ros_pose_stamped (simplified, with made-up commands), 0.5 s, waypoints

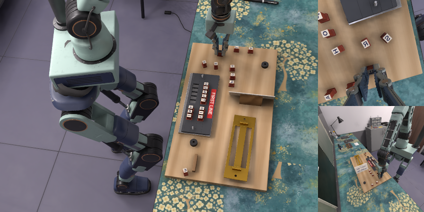R 464 55 51, 0 1 -100, -95 30 0, 13. Camera 319 -952 1270, -6 54 -84, 99 -5 -11
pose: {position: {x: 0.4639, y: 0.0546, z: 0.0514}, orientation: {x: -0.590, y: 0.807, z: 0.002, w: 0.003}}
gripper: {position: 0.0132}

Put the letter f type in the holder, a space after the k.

pose: {position: {x: 0.4637, y: 0.0497, z: 0.0814}, orientation: {x: -0.564, y: 0.826, z: 0.002, w: 0.004}}
gripper: {position: 0.0093}
